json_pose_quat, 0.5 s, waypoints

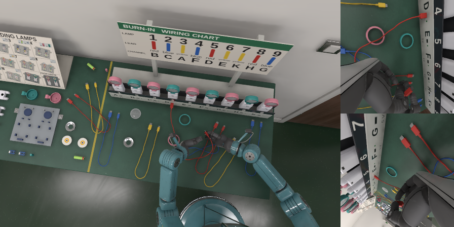R 532 198 131, 24 91 33, 9 31 -94, 1, tips 19 34 106, 18 57 108, 6 44 67. L 504 213 133, 57 -81 -15, -6 -22 97, 9, tips 17 -30 106, 18 -64 108, 6 -44 74. Base. Camera 291 333 1357, 24 3 -97, 15 -99 1
{"right": {"position": [0.532, 0.198, 0.131], "rotation": [0.808, -0.575, 0.070, -0.108], "gripper": 0.001, "thumb": [0.019, 0.034, 0.106], "index": [0.018, 0.057, 0.108], "middle": [0.006, 0.044, 0.067]}, "left": {"position": [0.504, 0.213, 0.133], "rotation": [0.603, 0.740, 0.163, 0.250], "gripper": 0.009, "thumb": [0.017, -0.030, 0.106], "index": [0.018, -0.064, 0.108], "middle": [0.006, -0.044, 0.074]}, "base": [0.000, 0.000, 0.000]}

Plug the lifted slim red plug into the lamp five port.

{"right": {"position": [0.545, 0.179, 0.139], "rotation": [0.684, -0.727, 0.010, -0.064], "gripper": 0.000, "thumb": [0.019, 0.037, 0.105], "index": [0.019, 0.054, 0.106]}, "left": {"position": [0.510, 0.187, 0.138], "rotation": [0.681, 0.598, 0.299, 0.299], "index": [0.018, -0.064, 0.107], "middle": [0.006, -0.043, 0.074]}}
